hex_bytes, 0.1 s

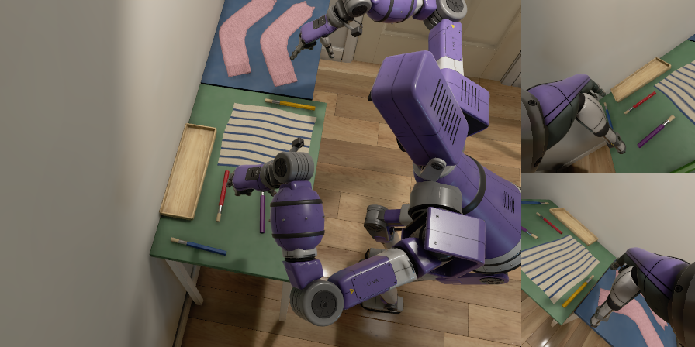R 135 1187 964, 0 100 -5, -100 -1 -4, 72, tips 15 -12 123, 16 105 124, 6 44 74, -10 40 66. L -44 1152 512, 0 100 0, 98 0 -21, 72, tips 15 12 123, 15 -105 124, 6 -43 74, -10 -40 66. Base. Camera 1402, -1 90 43, 100 2 0

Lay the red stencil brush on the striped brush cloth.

7F589491E80C7E36F8404800800800800800800800800800800800800800800800800800800401800800800800800800800800800800800800800800800
